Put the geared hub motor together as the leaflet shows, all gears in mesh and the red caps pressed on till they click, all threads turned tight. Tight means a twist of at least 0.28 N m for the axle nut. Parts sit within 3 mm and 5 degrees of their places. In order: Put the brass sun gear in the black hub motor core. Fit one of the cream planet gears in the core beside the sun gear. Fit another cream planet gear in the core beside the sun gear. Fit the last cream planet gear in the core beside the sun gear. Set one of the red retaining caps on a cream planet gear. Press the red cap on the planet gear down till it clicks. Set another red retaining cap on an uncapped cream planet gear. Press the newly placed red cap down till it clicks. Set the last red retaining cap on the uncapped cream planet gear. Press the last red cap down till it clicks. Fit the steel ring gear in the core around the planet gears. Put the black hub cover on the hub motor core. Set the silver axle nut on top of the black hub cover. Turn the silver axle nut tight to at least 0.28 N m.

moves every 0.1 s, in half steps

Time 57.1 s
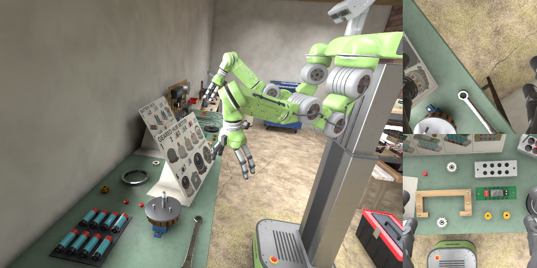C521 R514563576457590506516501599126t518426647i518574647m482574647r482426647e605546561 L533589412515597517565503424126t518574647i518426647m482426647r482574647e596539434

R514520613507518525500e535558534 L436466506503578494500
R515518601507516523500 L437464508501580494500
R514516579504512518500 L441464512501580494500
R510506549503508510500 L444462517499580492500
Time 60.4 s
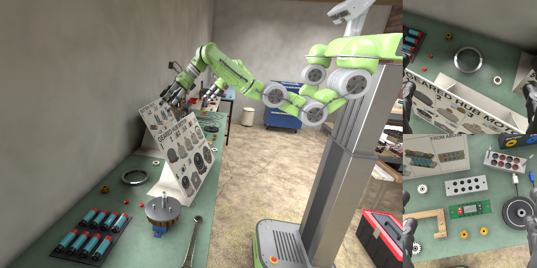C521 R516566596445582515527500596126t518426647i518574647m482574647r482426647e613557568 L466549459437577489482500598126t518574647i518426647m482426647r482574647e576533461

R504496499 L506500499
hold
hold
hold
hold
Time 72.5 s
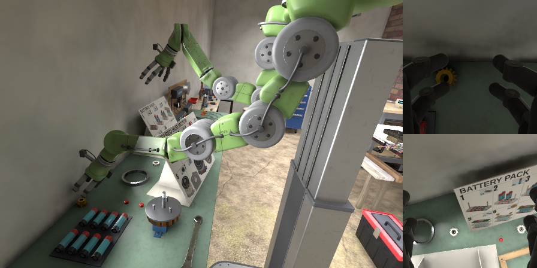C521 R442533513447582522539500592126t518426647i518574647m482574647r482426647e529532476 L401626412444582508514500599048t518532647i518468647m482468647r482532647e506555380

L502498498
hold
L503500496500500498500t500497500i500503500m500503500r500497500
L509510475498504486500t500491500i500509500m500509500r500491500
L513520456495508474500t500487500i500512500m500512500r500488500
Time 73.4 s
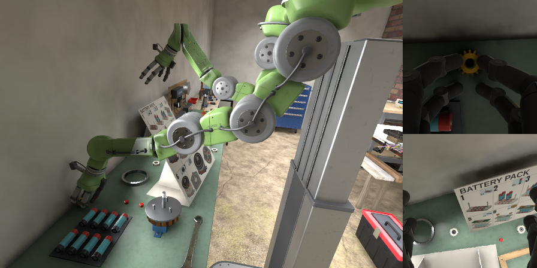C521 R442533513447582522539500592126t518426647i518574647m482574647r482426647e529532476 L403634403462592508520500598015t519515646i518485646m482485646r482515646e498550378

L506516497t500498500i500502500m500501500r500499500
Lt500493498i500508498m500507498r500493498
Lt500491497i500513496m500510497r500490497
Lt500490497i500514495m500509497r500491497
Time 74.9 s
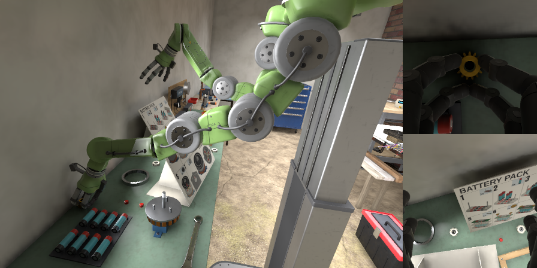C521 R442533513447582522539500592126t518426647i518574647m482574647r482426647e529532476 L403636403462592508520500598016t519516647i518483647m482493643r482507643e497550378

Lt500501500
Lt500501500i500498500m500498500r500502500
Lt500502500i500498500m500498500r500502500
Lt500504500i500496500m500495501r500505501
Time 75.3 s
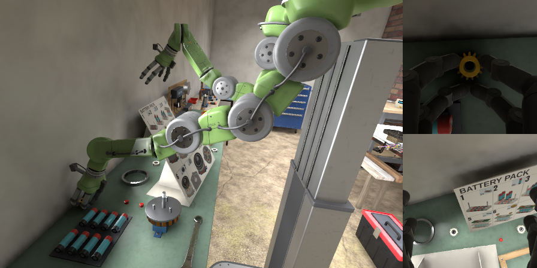C521 R442533513447582522539500592126t518426647i518574647m482574647r482426647e529532476 L403636403462592508520500598021t519518647i518481647m482491644r482509644e497550378

Lt500507500i500493500m500488502r500512502
Li500495500m500487502r500513502
Lm500489502r500511502
Lr500508502
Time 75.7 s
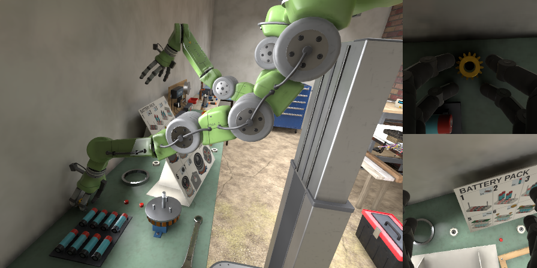C521 R442533513447582522539500592126t518426647i518574647m482574647r482426647e529532476 L403636403462592508520500598033t519524647i518475647m482479646r482521646e497550378

Lm500495501r500506501
Lm500496501r500505501
Lm500496501r500505501
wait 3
L506504497r500502501
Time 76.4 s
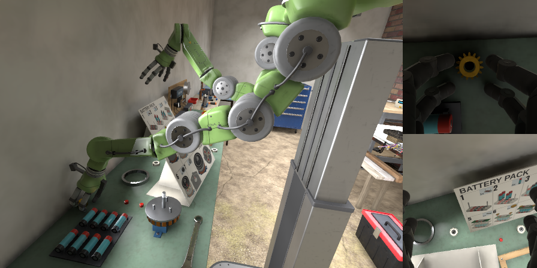C521 R442533513447582522539500592126t518426647i518574647m482574647r482426647e529532476 L403635403462592508520500598033t519524647i518475647m482475646r482526646e497550378

L510508497500500498500
L512510497499502494500
L513512494
L513512494500500496500m500499501r500501501
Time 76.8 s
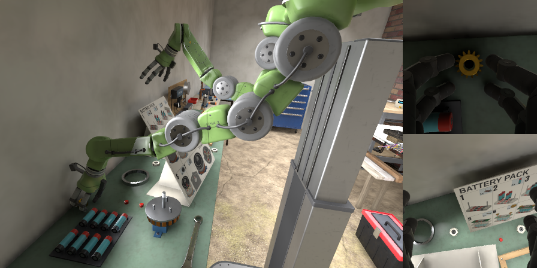C521 R442533513447582522539500592126t518426647i518574647m482574647r482426647e529532476 L404635402464593508521500598033t519524647i518475647m482475646r482526647e496549378

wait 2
Lr500500501
Lm500499501
L510510497500500498500
L511510495
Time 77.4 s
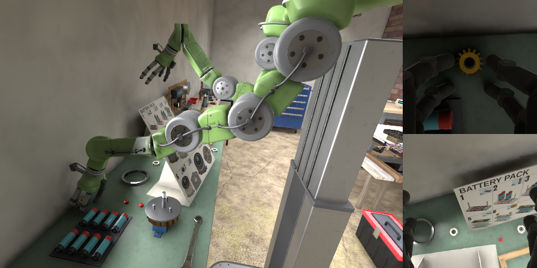C521 R442533513447582522539500592126t518426647i518574647m482574647r482426647e529532476 L404635402465593508521500598033t519524647i518475647m482475647r482525647e496549378

L511510495500500496500
L511512495m500500501r500499500
L509512495m500499500
hold
Lm500499500
hold
Lt500498500i500503500m500501500r500498500
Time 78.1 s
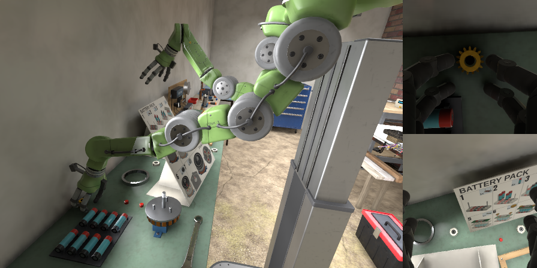C521 R442533513447582522539500592126t518426647i518574647m482574647r482426647e529532476 L405636402466594508521500598033t519524647i518475647m482475646r482525647e496549378

Lt500492500i500508500m500507500r500492500
L509510495t500489500i500512500m500512500r500488500
Lt500494500i500506500
Lt500500499i500501499m500505500r500494500
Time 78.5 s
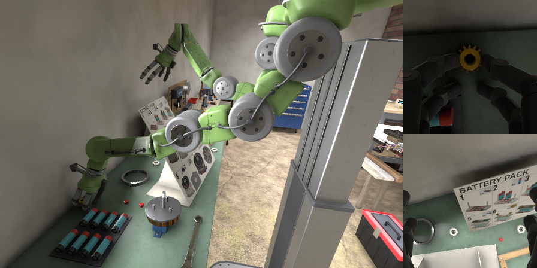C521 R442533513447582522539500592126t518426647i518574647m482574647r482426647e529532476 L405636402466594508521500598020t519518648i518482648m482485646r482516647e496549378

L506508497t500496499i500505498r500499500
Lt500491497i500512496m500504498r500495498
Lt500488496i500517494m500510496r500490496
Lt500487495i500520493m500512495r500488495
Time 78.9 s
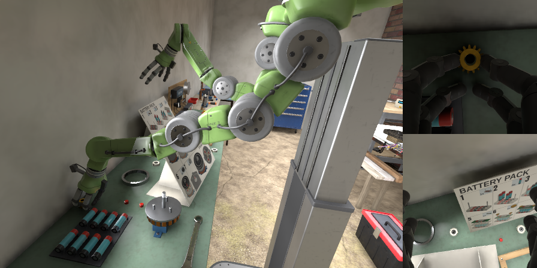C521 R442533513447582522539500592126t518426647i518574647m482574647r482426647e529532476 L405636402466594507521500598018t519517647i518482647m482491644r482509644e496549378

Li500519493m500509496r500490496
Lm500505498r500495498
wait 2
L506496497
L506486497
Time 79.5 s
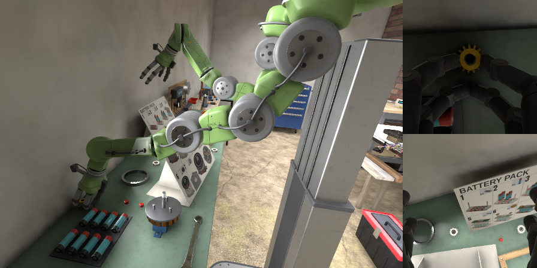C521 R442533513447582522539500592126t518426647i518574647m482574647r482426647e529532476 L406636402466594507521500598018t519516647i518482647m482494643r482506643e497549378

L510470499
L516452502t499491497i500514495m500500501r500499500
L533438508500498500500t499494498i500510497m500496502r500504502
L546426514t500493498i500512496m500498501r500502501
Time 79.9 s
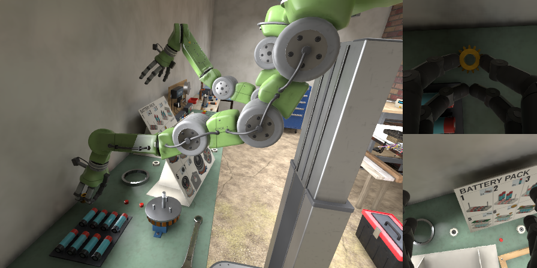C521 R442533513447582522539500592126t518426647i518574647m482574647r482426647e529532476 L409628402466594507520500598018t518516647i518482647m482492644r482507644e503550377

L553418522500496500500t500492497i500514495m500501499r500499499
L552416528500494500500t500490496i500515494m500503498r500497498
L546414531t500489496i500517494m500504498r500496498
L542414531500496500500t500488496i500518493m500505498r500495498
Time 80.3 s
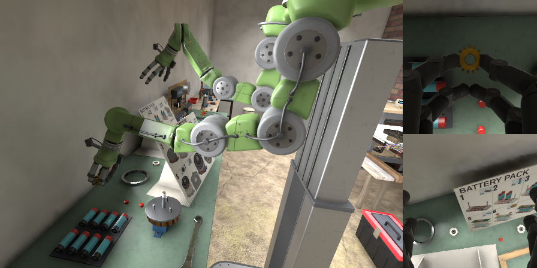C521 R442533513447582522539500592126t518426647i518574647m482574647r482426647e529532476 L419610408465594506517500599018t518516647i518482648m482493643r482507643e514550377

L542410531i500519492m500505498r500495498
L544412527500498498500
L539426521500498498500
L532444514t500488495
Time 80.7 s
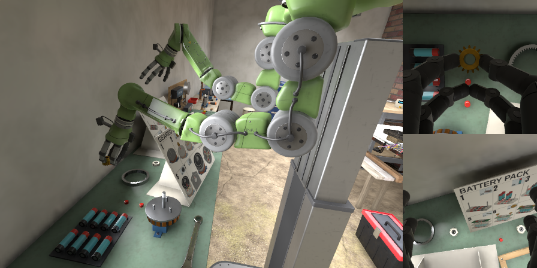C521 R442533513447582522539500592126t518426647i518574647m482574647r482426647e529532476 L428593413465593506515500599018t518516647i518482648m482494643r482506643e519546378

L519470506
L506488501
hold
hold
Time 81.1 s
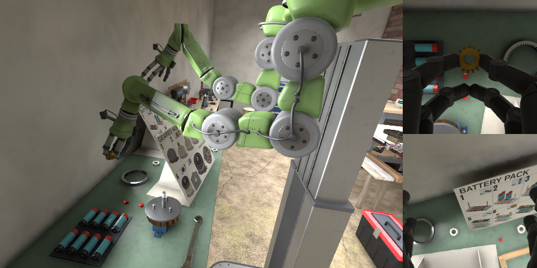C521 R442533513447582522539500592126t518426647i518574647m482574647r482426647e529532476 L430590414465594505515500599018t519516647i518482648m482494643r482506643e520545378

B499500501
B495497508
B487491521
B478484537
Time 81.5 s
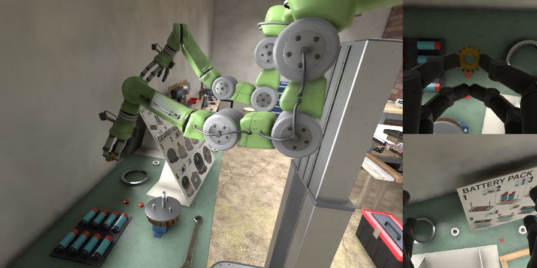C521 R440534510447582521536500593126t518426647i518574647m482574647r482426647e530532476 L431590411466594505512500599018t519516647i518482648m482494643r482506643e524545378

B470479552
B464474563
B459471570
B457469573
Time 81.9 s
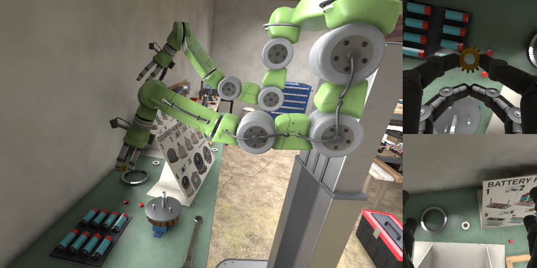C521 R442533493444582511520500598126t518426647i518574647m482574647r482426647e534532475 L449589394465594499495500600018t519516647i518482648m482494643r482506643e545545377

B457469573
B460470570
B464473563
B470478553
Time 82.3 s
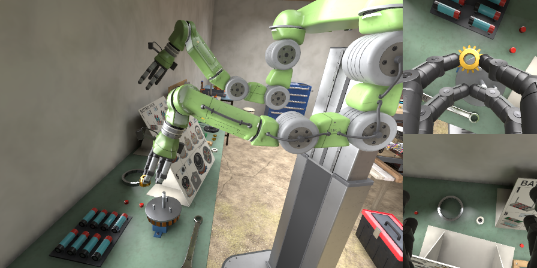C521 R446533475443582500499500600126t518426647i518574647m482574647r482426647e539532475 L473589379466594492475500597018t519516647i518482648m482494643r482506643e570545382

B478484539
B487491524
hold
hold
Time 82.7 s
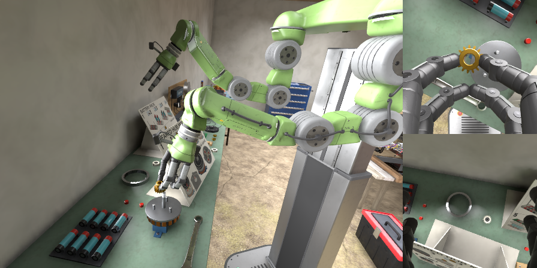C521 R448533468443582495491500600126t518426647i518574647m482574647r482426647e541532475 L483589375467594489467500595018t519516647i518482648m482494643r482506643e579545385

hold
hold
hold
hold
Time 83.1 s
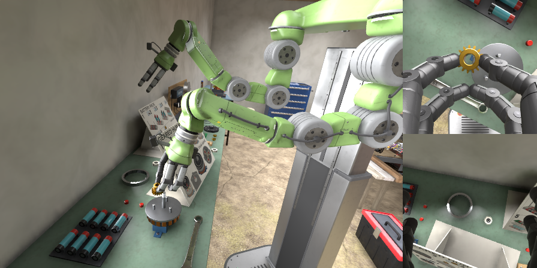C521 R447534467443582495491500600126t518426647i518574647m482574647r482426647e541532475 L482590374467594489468500595018t519516647i518482648m482494643r482506643e579545384

hold
hold
hold
hold
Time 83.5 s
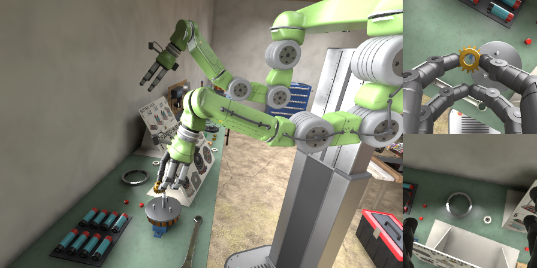C521 R447533468443582495492500600126t518426647i518574647m482574647r482426647e541532475 L482590375467594489468500595018t519516647i518482648m482494643r482506643e579545385

L502506522500498500500
L504512551500496500500
L505530577499494502500
L505544583499492502500
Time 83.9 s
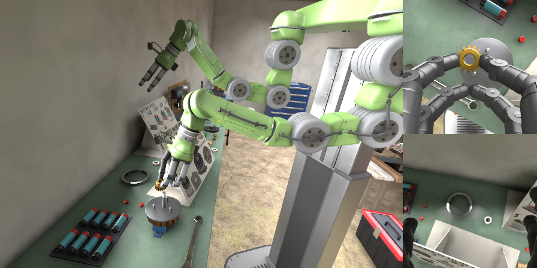C521 R447533467443582495491500600126t518426647i518574647m482574647r482426647e541532475 L482593383467594488465500594018t519516647i518482648m482494643r482506643e579547388

L505552560500494500500
L502544529
L502528507t500489496i499519492
Li499519492
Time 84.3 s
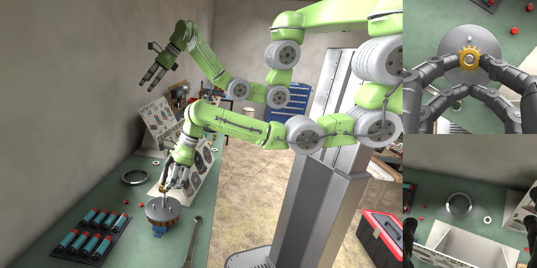C521 R447533468443582495491500600126t518426647i518574647m482574647r482426647e541532475 L482602392468594487463500593018t519516647i518482648m482494643r482506643e579550391

Li499519492
Li499519492
Li499519492
Li499519492
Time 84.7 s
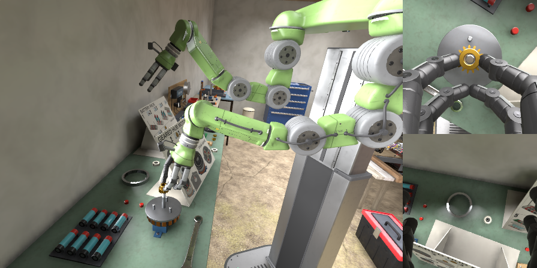C521 R447533468443582495491500600126t518426647i518574647m482574647r482426647e541532475 L483602392468594487463500593018t519516647i518482648m482494643r482506643e580550391

L503500499499500504500i499519492
L504500500498500512500i499519492
L506502500496500516500i498519492
L506506502497500514500i498519492
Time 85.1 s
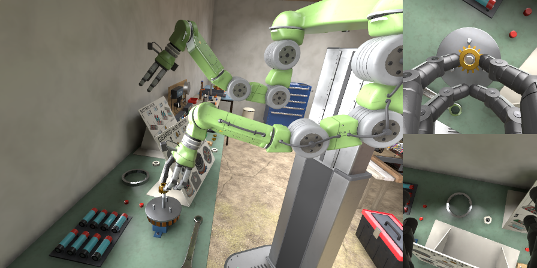C521 R447533468443582495491500600126t518426647i518574647m482574647r482426647e541532475 L483603392462591486463499593018t519516647i518482648m482494643r482506643e583552391

L504516501496500509500i498519492
L504528500i498519492
L503540499i498519492
L500548500i498520492
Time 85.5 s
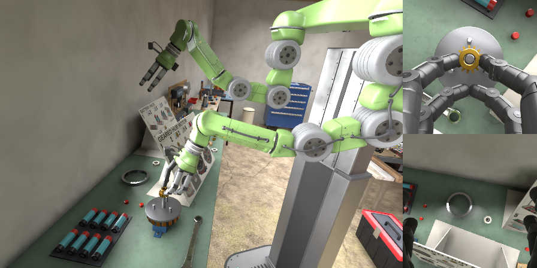C521 R447533468443582495491500600126t518426647i518574647m482574647r482426647e541532475 L483608392458589484463499593018t519516647i518482648m482494643r482506643e586555391

L502548501i498520492
L504544501i498520492
L502532501i498520492
L502520501i498520492
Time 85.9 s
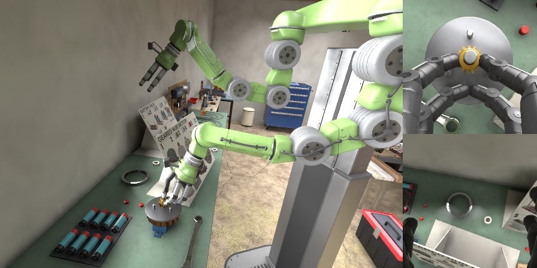C521 R447533467443582495491500600126t518426647i518574647m482574647r482426647e541532475 L483618392458589484463499593018t519516647i518482648m482494643r482506643e586558391

L502508501i498520492
Li498520492
L502500501i498520492
Li498520492
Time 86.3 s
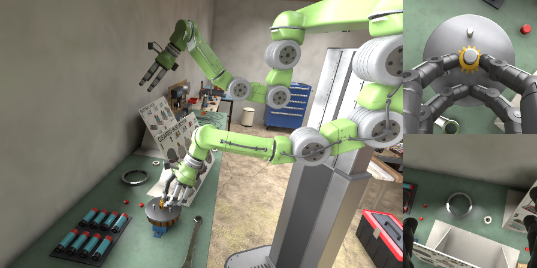C521 R447533468443582495491500600126t518426647i518574647m482574647r482426647e541532475 L483619392458589484462499593018t519516647i518482648m482494643r482506643e586558391

Li498520492
Lt500495498i499510496m500502499r500498499
Lt500501500i500501500m500501500r500499500
Li500499500m500499500r500501500
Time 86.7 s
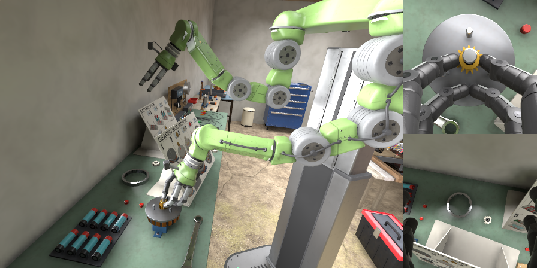C521 R447533468443582495491500600126t518426647i518574647m482574647r482426647e541532475 L483619392458589484463499593020t519517647i518481648m482493643r482507643e586558391

Lt500501500i500498500m500498500r500502500
Lt500502500i500498500m500498500r500502500
Lt500503500i500498500m500497500r500503500
Lt500508500i500494499m500489502r500512502
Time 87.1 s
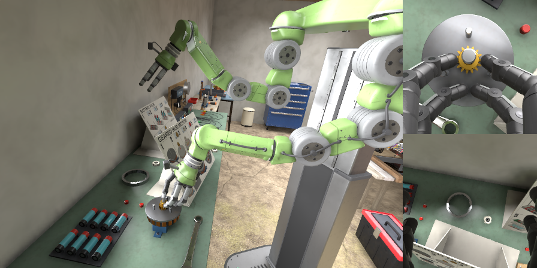C521 R447533468443582495491500600126t518426647i518574647m482574647r482426647e541532475 L483619392458589484463499593026t519520647i518478648m482490643r482510643e586558391

Lt500509500i500492499m500484503r500516503
Li500494499m500485503r500515503
Lt500503499
Lm500492501r500505500
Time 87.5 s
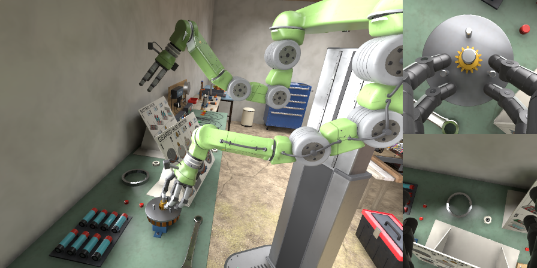C521 R447533468443582495491500600126t518426647i518574647m482574647r482426647e541532475 L483619392458589484463499593040t519528647i518472647m482476646r482525646e586558391

Lm500493501r500503500
Lm500493501
Lm500494501
Li500501500
Lm500495501
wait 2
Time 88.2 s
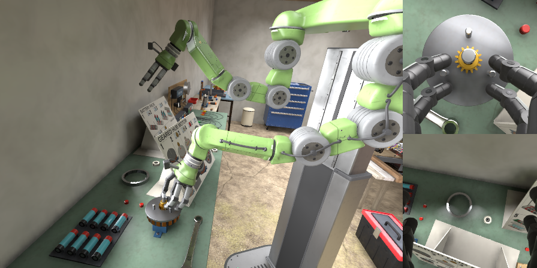C521 R447533468443582495491500600126t518426647i518574647m482574647r482426647e541532475 L483619392458589484463499593040t519528646i518472647m482471646r482528646e585558391

R504516517500502500500t500505500i500495500m500495500r500505500e498520506 L503488497e498498499
R506534536500504500500t500511500i500489500m500489500r500511500e505534515 L503474497m500497502e498488499
R508554559500508500500t500511500i500489500m500489500r500511500e516542521 L497448497m500501500e496480500
R509564574500510500500t500509499i500489499m500489499r500511499e525542524 L493426495m500504500e489476500
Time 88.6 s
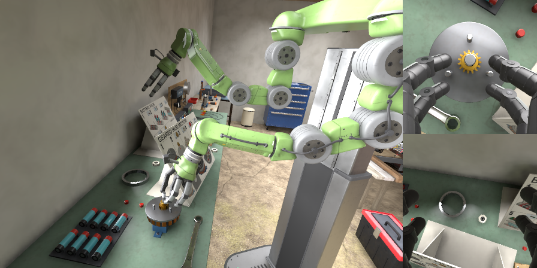C521 R448542476443582497495500600108t518438647i518562647m482562647r482438647e543538478 L482612392458589484463499593040t519528646i518472647m482469647r482528646e586556391

R510572583500512500500t500506500i500489500m500489500r500511500 L489410483499500502500m500504499
R511570585500514500500t500505500i500489500m500489500r500511500 L485402471497498503500
R513568584500514500500t500506500i500488500m500488500r500512500 L488404451496498505500
R514568582502514501500t500507500i500489500m500489500r500511500 L497412435498500506500
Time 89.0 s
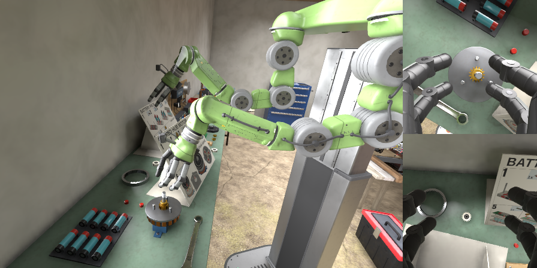C521 R450557495443582502505501600086t518446647i518548647m482548647r482452647e549547483 L480592385456588482462499593040t519528646i518472647m482472647r482528646e583551389

R516566583502516501500t500508500i500489500m500489500r500511500 L509420420498502506500
R518564584502518501500t500508500i500495500m500495500r500505500 L517426415498502506500
R520564584500518500500t500509500i500496500m500496500r500504500 L522432412496502505500
R520564584500518500500t500509500 L525434411496502505500
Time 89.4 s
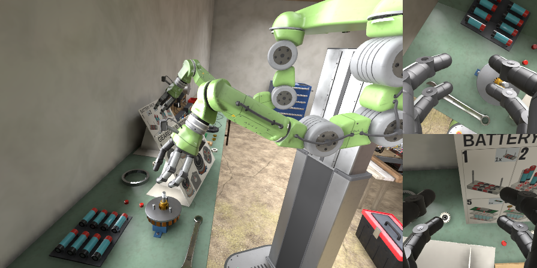C521 R453571513444582509517501599068t518456647i518540647m482540647r482460647e554553487 L483577367452586482464499593040t519528646i518472647m482472647r482528646e586547384

R522564585502518501500t500508499i500482497m500482497r500518497 L525434411496502505500
R523564586502520501500t500501500i500499500m500499500r500501500 L524432413498500506500
R527564583502520501500t500501500e511512506 L523430415498500506500e495488473
R529566581500520500500e511502504 L522430419498502506500e489488472
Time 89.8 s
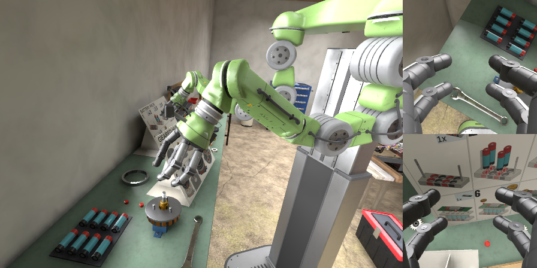C521 R457585531446582517530500595060t518461647i518537647m482537647r482463647e558558490 L487562349448583481465499594040t519528646i518472647m482472647r482528646e587544379

R533568578500522500500e511498504 L519438432e485492473
R535568577502522501500 L514452450497500501500e484492479
R539570572502522501500 L508474473497500501500
R540574570502522501500 L504490491
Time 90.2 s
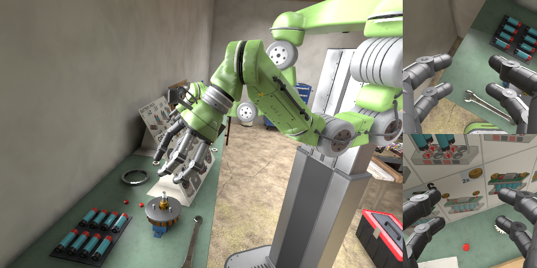C521 R465600547449582525545501589061t518461646i518539647m482539647r482461647e561560492 L489554340446582481466500594040t519528646i518472647m482472647r482528646e585543375

R540576564502522501500
R542582558500522500500
R543586550500522500500
R540588541502518501500
